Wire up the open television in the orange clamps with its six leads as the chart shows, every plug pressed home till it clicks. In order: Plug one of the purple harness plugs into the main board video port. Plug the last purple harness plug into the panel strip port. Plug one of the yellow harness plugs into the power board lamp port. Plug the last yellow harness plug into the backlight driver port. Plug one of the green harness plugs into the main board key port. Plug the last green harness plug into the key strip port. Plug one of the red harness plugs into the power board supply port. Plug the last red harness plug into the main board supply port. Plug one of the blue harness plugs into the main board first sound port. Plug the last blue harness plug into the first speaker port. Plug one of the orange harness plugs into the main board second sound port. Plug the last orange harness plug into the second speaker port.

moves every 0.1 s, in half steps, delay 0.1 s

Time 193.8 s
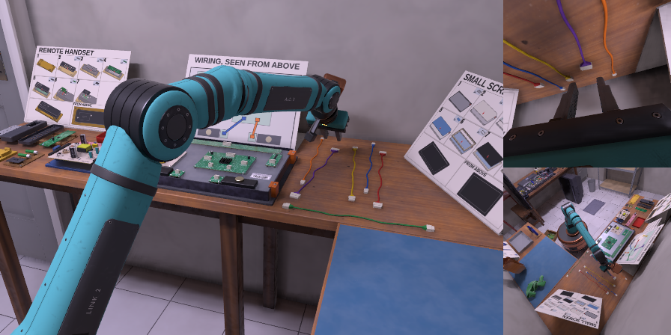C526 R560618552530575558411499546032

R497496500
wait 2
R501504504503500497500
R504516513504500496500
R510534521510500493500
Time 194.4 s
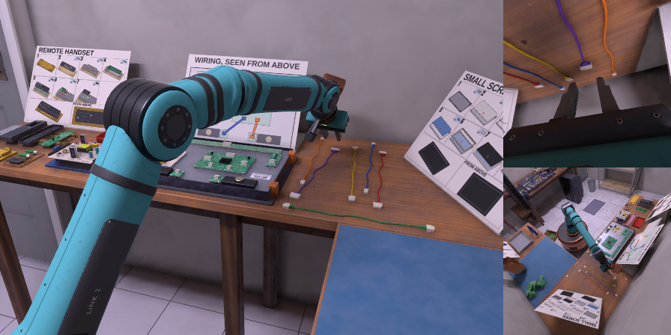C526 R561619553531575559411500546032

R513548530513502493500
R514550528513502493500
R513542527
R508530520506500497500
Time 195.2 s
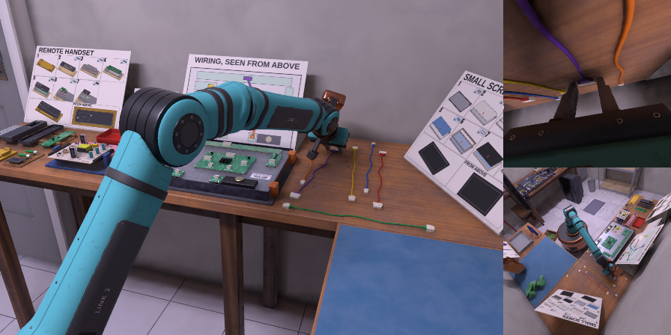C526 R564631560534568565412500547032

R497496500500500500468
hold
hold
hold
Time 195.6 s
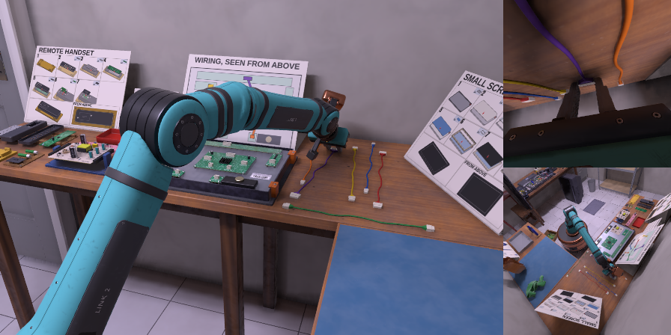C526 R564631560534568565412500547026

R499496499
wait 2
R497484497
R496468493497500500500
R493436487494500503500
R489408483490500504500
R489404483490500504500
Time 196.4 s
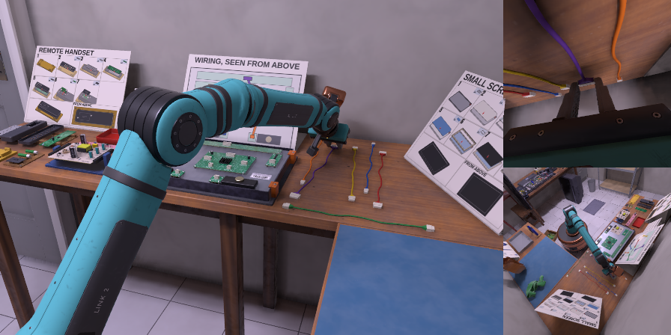C526 R564625559534570563412500547026

R490424484
R494456492496500501500
R496478496499500501500
hold
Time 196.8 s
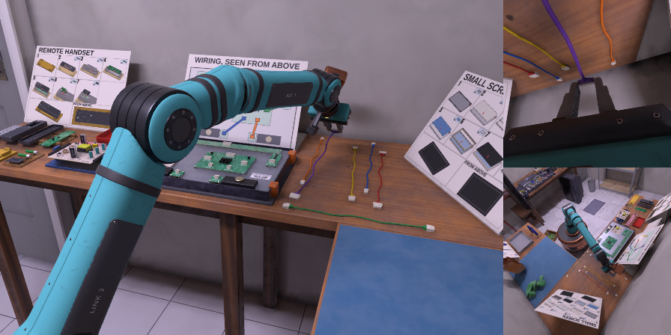C526 R563613557532573560412500547026

hold
R494486489
R489474477499498501500
R479454456496496501500
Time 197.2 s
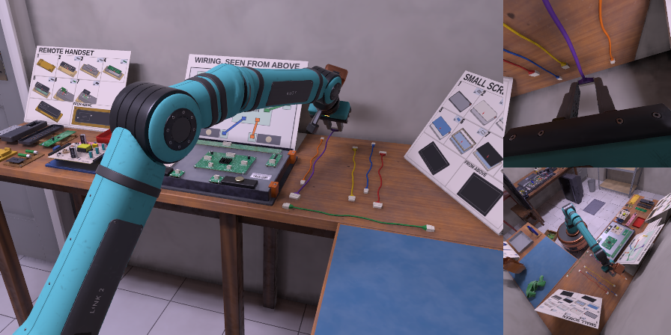C526 R562612556532573560412500547026

R470438439493494504500
R462420419492492503500
R458406407490492504500
R455400398489490506500
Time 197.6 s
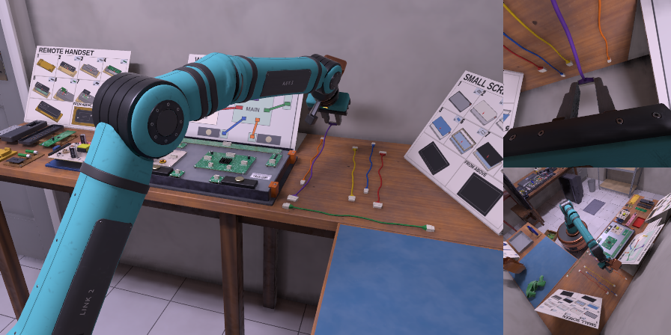C526 R557600545528576558410500544026

R455400398489490506500
R455400398489490506500
R453400400487490504500
R453400397487492504500
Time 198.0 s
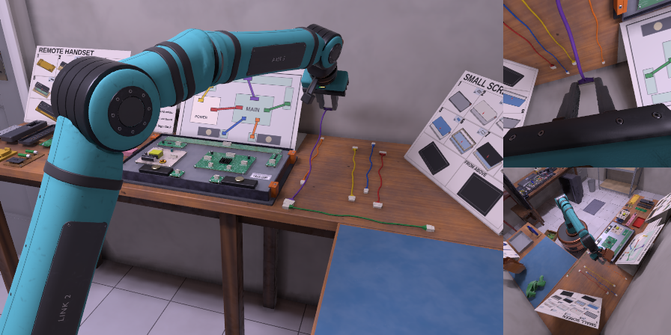C526 R549583526523580555407500538026

R452400398487492504500
R448406400489492506500
R439416405490492504500
R425434414490494504500
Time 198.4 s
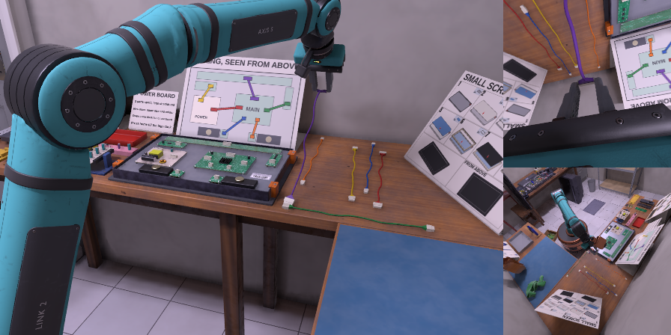C526 R540565508518585550406500533026

R405454422492496503500
R386476433492496503500
R373494440493498501500
R366508448492500503500
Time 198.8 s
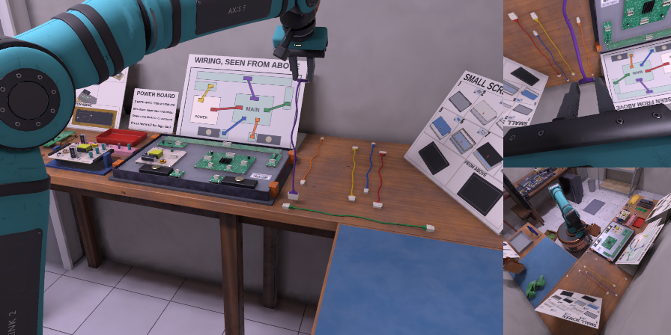C526 R526558496515587547405500531026

R364518455492500503500
R371536467487500504500
R377552481486500506500
R385574498482500507500
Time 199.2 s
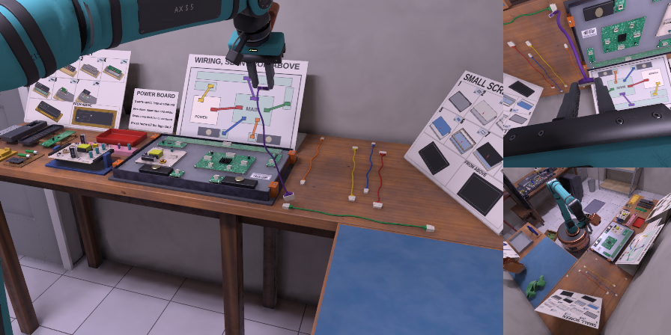C526 R499563487514590541405501531026

R390586508477498508500
R395596517475498508500
R402600521473500510500
R419604530469500511500
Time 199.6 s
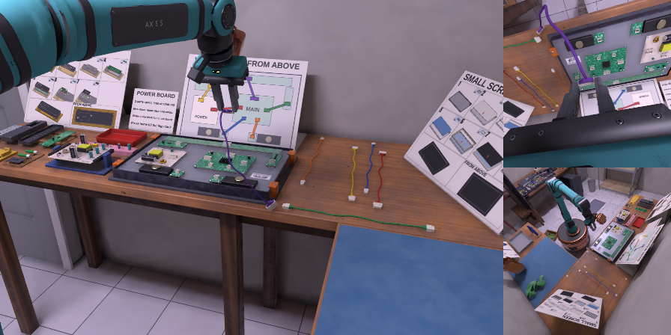C526 R480579489510595528405501530026

R441608540462500513500
R469608554456500516500
R494604565453500516500
R513586578458500514500
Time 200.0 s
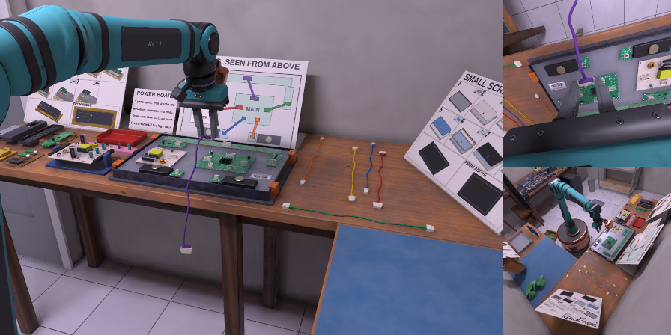C526 R470599498502600504405500530026

R523568585466500511500
R527544592476500507500
R527530595483500506500
R527520589489500503500
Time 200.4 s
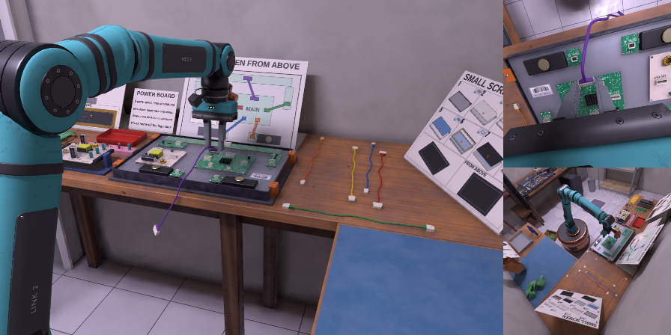C526 R474611513495599484405500530026

R524516578492500503500
R517510557
R511506537496500501500
R506502520
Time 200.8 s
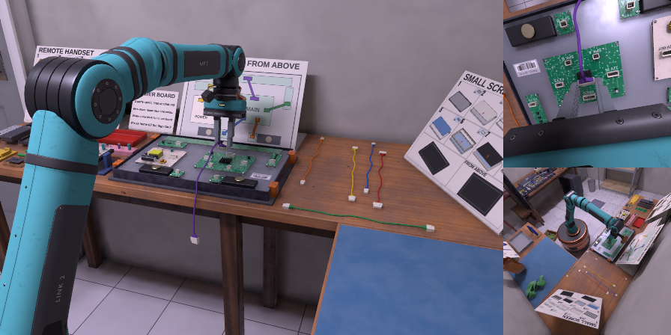C526 R478614526493597479405500530026

hold
hold
R500496497
hold
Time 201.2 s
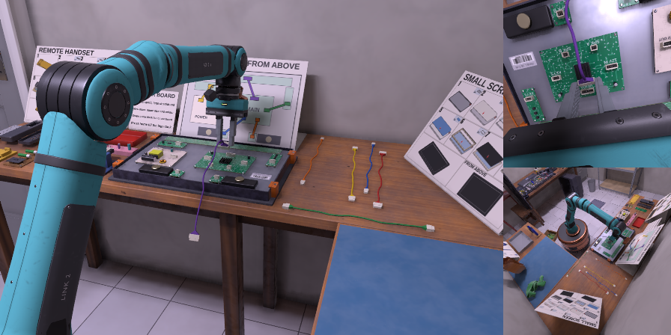C526 R479615529493597477405500530026

hold
hold
R501498496
hold
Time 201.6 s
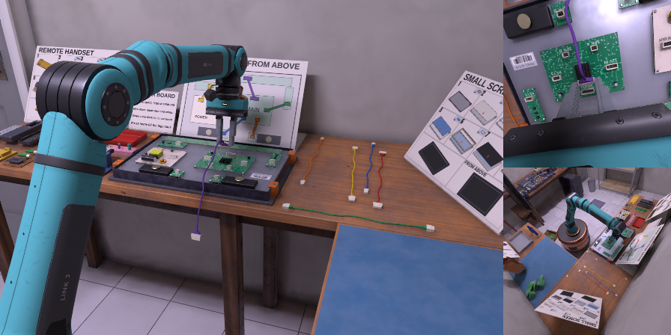C526 R479614529493597478405500530026

R503498497
R501498499
hold
hold
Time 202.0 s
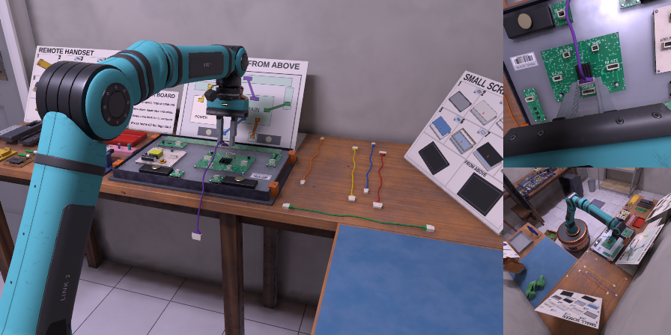C526 R479615529493597478405500530026

hold
hold
hold
R504504507501500501506
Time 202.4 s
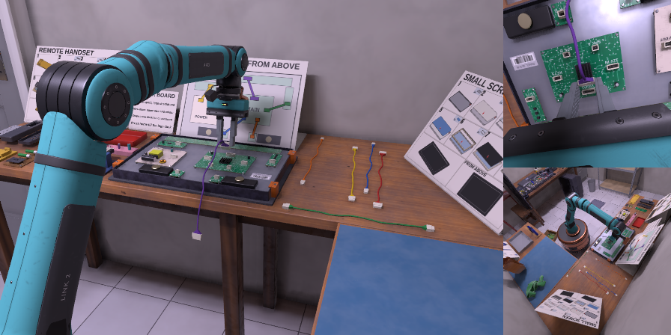C526 R479615529493597478405500530026

R510510516
R514518525
R516520527
R511518520
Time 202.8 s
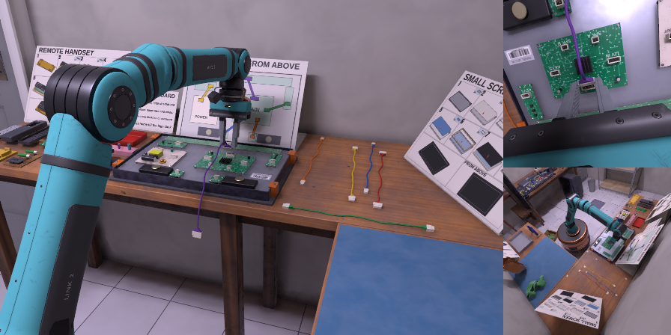C526 R481618533492597478405499530026

R507514510
R501508501501500499500
R499506499
R497504497
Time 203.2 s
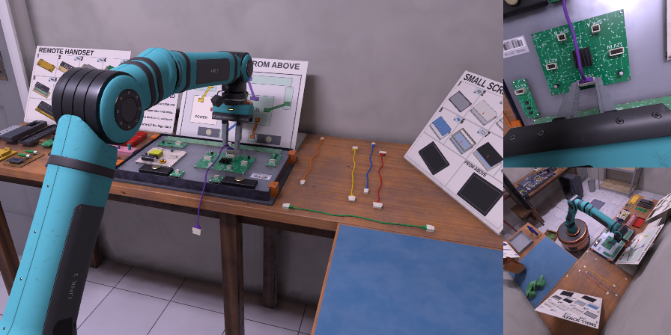C526 R482620534493597478405500530026

R499502496
R499502496500500500506
hold
R500502500
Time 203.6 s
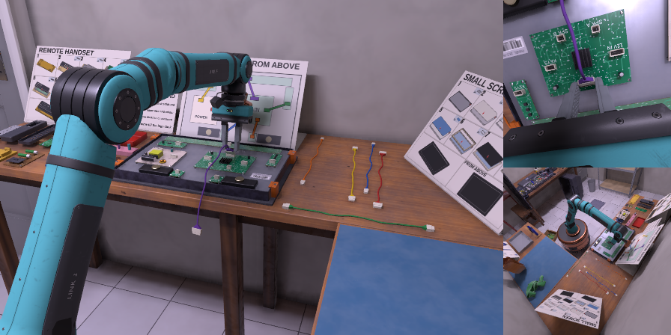C526 R482621534493597478405500530026

R503502506
R504502510
R504504513
R504508510
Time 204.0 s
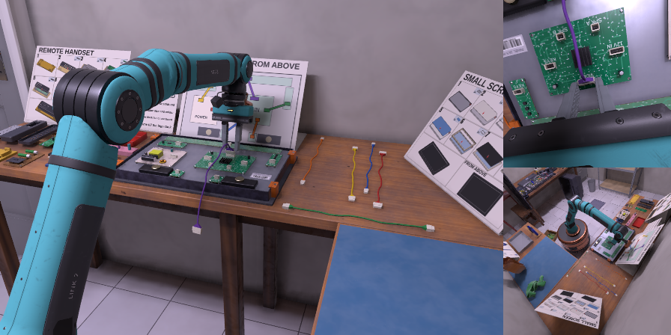C526 R482621535493597478405500530027

R501510504
hold
hold
hold
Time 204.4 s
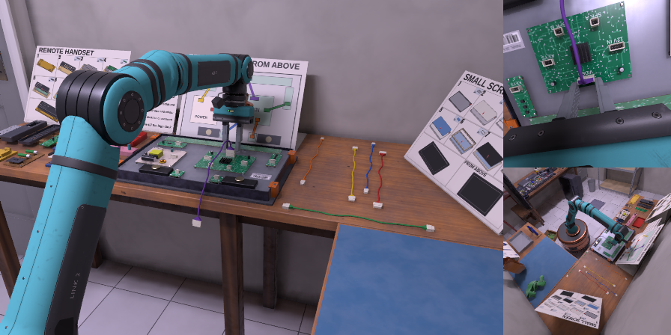C526 R483622536493597478405500530026

hold
hold
R499508499500500500490
R499512499
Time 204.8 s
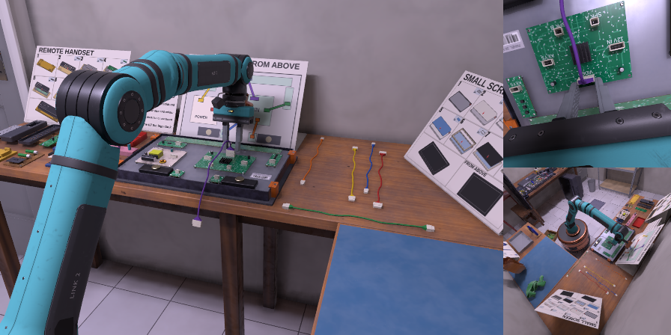C526 R483622536493597478405500530026

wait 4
R500502497
R500496497
R500494497
hold
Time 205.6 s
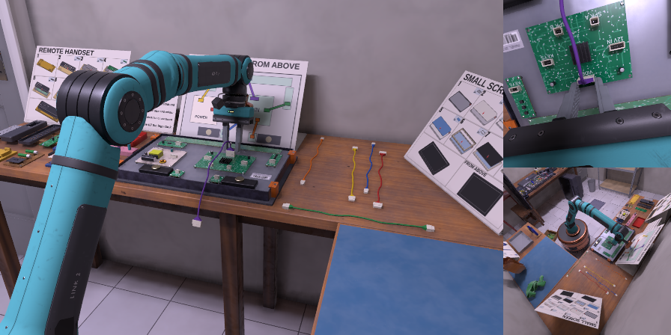C526 R483622536493597478405500530026

hold
R499494499500502500517
hold
R499494499500500500500
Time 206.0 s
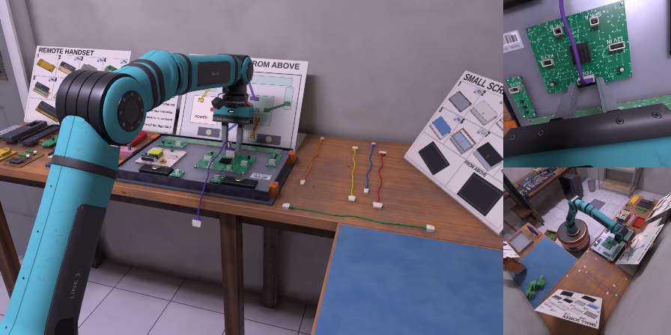C526 R483622536493597478405500531043

R500498497
R500496497
R501490499503500500500
R499480493507500499500
R494472483511500497500
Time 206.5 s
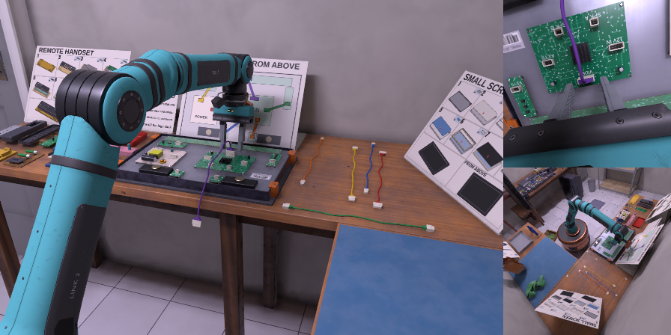C526 R483621536493598479405500531043

R487464462517500494500
R479458436523500492500
R473458411527500490500
R465460391530500490500
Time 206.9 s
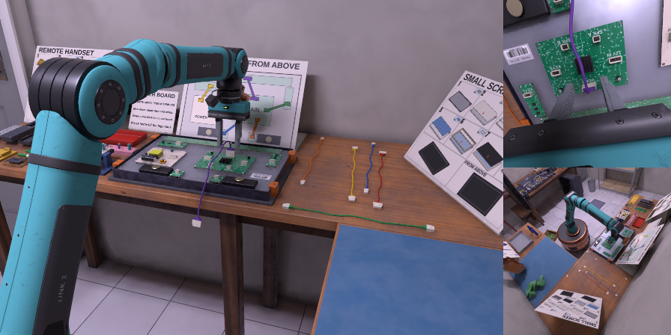C526 R480615528497599490405500531043

R462468380533500490500
R461472373533500490500
R459478368534500489500
R459488368534500489500
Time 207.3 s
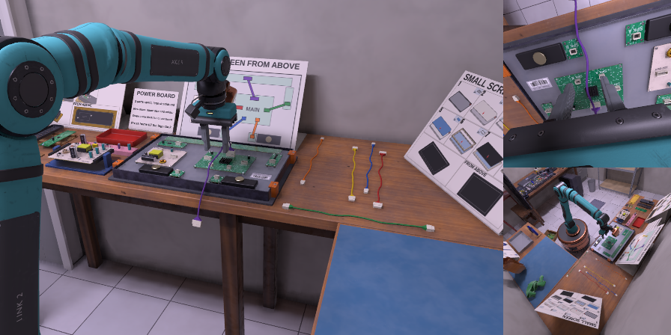C526 R473610507503599509405500530043

R459502371534500489500
R462518377533500490500
R466530392528500492500
R473540414524500493500
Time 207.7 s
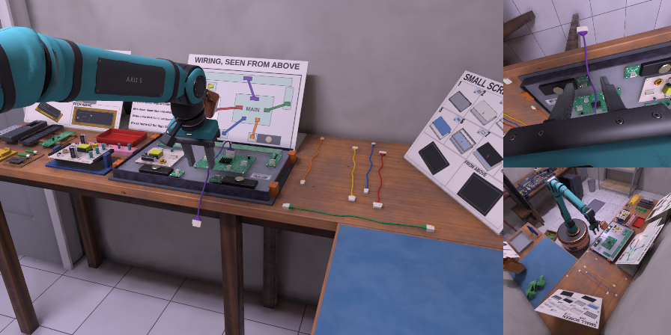C526 R466611484510595530405500531043

R482540439520500494500
R489534463513500496500
R493522482508500497500
R496510493
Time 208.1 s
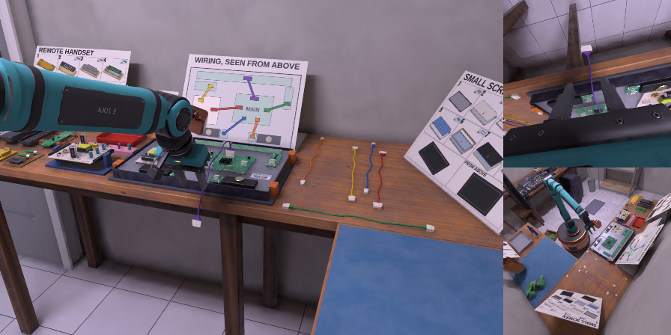C526 R463619474513590542405500530043

hold
hold
R496516499508506497500
R493536499521512493500
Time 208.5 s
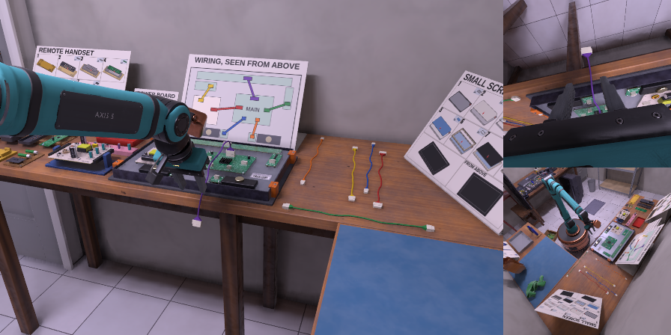C526 R462620473514589543405500531043

R490562499533520487500
R489576500541524482500
R493584507535520484500
R497580514525512489500
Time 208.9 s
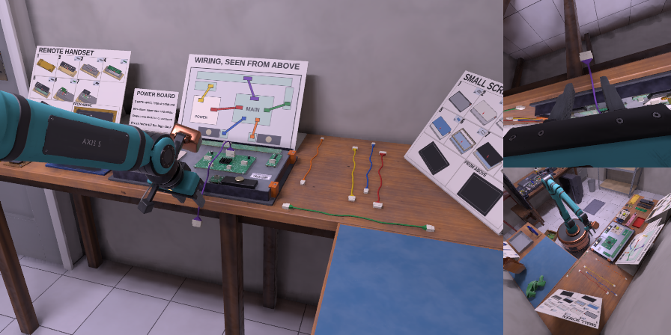C526 R461633474529576558410500544043

R506568523
R510554524506500497500
R510536521
R508518517
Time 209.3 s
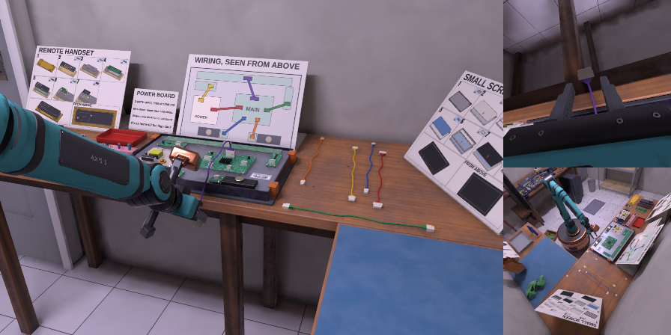C526 R462643478531572562411500545043

R504506510
hold
hold
hold
R500498497500500500460
